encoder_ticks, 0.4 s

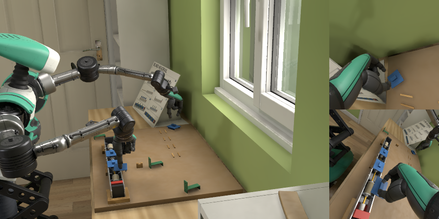R joints 97 82 -74 110 123 -77 -58, 455 -272 105, -4 1 -100, 9 100 0, 10, tips 15 29 124, 15 62 126, 7 45 63, -10 43 56, -22 41 51. L joints 124 20 -122 53 82 -67 63, 758 244 89, -8 11 -99, -87 -49 2, 18, tips 15 -24 124, 15 -71 126, 6 -43 74, -10 -40 66, -22 -39 60. Torso joints 119. Base. Camera 387 -1554 686, 17 94 -30, 98 -19 -4
3156,2976,1206,3297,3446,1167,1390,10,15,29,124,15,62,126,7,45,63,-10,43,56,-22,41,51,3456,2281,660,2648,2982,1285,2760,18,15,-24,124,15,-71,126,6,-43,74,-10,-40,66,-22,-39,60,119,0,0,2048

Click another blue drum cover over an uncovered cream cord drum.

3135,2995,1201,3313,3462,1150,1336,0,16,42,121,17,48,121,7,45,63,-10,43,55,-21,42,51,3418,2257,658,2594,2970,1290,2779,18,15,-24,124,15,-70,125,6,-44,75,-10,-40,66,-21,-39,60,119,0,0,2048
